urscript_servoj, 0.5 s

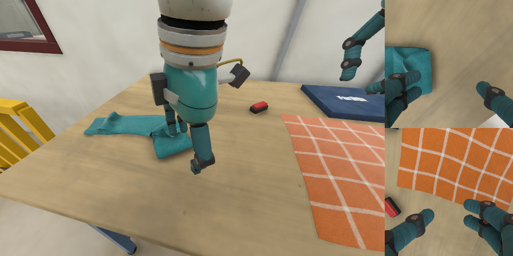R joints 88 55 -71 91 93 -89 -148, 500 -178 169, -1 1 -100, -93 -38 0, 37, tips 0 -27 145, 12 27 147, -12 26 147. L joints 91 44 -90 122 -105 80 -40, 350 89 72, 12 10 -99, -75 -64 -15, 70, tips 0 44 145, 12 -43 147, -12 -43 147. Torso joints 483. Base. Head 18 39. Camera 190 26 250, 74 24 -63, 31 -95 0
servoj([1.5307, 0.9569, -1.2382, 1.5886, 1.6183, -1.5557, -2.5752]) # right
rq_move(180) # right
set_thumb([0.000, -0.027, 0.145]) # right
set_index([0.012, 0.027, 0.147]) # right
set_middle([-0.012, 0.026, 0.147]) # right
servoj([1.5859, 0.7715, -1.5751, 2.1268, -1.8312, 1.4012, -0.7053]) # left
rq_move(114) # left
set_thumb([0.000, 0.044, 0.145]) # left
set_index([0.012, -0.043, 0.147]) # left
set_middle([-0.012, -0.043, 0.147]) # left
set_torso([0.483])
set_base([0.000, 0.000, 0.0000])
set_head([0.3109, 0.6816])

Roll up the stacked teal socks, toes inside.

set_thumb([0.000, -0.028, 0.146]) # right
set_middle([-0.012, 0.027, 0.147]) # right
servoj([1.5473, 0.8637, -1.5982, 2.0880, -1.8727, 1.3585, -0.7922]) # left
rq_move(143) # left
set_thumb([0.000, 0.036, 0.145]) # left
set_index([0.012, -0.035, 0.147]) # left
set_middle([-0.012, -0.035, 0.147]) # left
set_head([0.3098, 0.6805])
